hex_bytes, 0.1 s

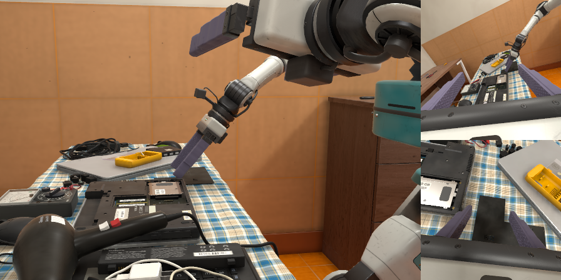R -87 256 1041, -63 77 -10, -16 0 99, 89. L 48 -17 522, -37 12 92, 91 22 34, 128. Camera 293, 0 17 99, 100 0 0

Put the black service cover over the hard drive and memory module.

7D580983A8008008004EA800800800800800800000
